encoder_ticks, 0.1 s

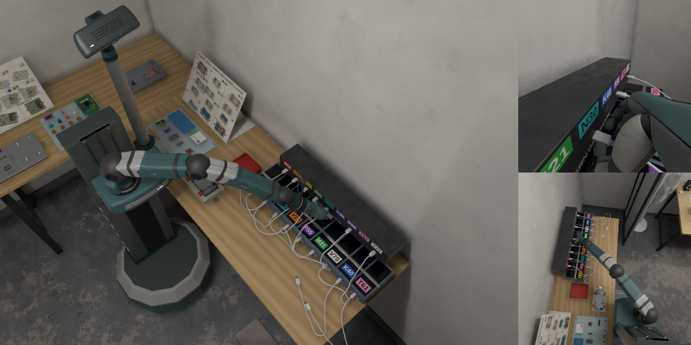R joints -43 76 46 6 54, 652 599 120, -2 64 -77, 100 5 1, 13, tips 17 27 107, 17 67 108, 6 43 72. Torso joints 711. Base. Camera 1188 -159 1703, -45 35 -82, 64 77 -3
1560,2909,2567,2119,2657,13,17,27,107,17,67,108,6,43,72,711,0,0,2048

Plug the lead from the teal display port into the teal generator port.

1561,2904,2582,2109,2658,13,17,27,106,17,67,108,6,43,74,711,0,0,2048
